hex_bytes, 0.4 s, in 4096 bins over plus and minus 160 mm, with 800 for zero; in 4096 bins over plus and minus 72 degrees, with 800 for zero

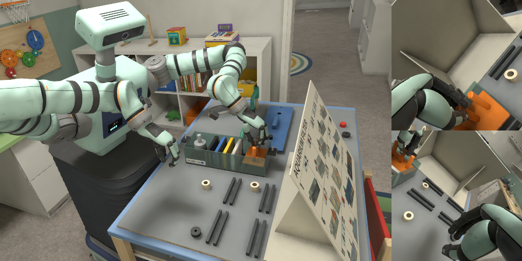R -126 444 586, 0 100 0, 84 0 -55, 17, tips 12 24 105, 20 54 105, 5 55 106. L 130 505 710, 6 100 -3, -87 7 48, 3, tips 12 -31 104, 20 -44 105, 5 -48 105. Base. Camera 1364, -6 52 85, 99 11 0

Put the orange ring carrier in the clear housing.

8058007FF800800800C8C8008008008008008008008008007FD832961800800800FFF800800800800800800800800800800800800
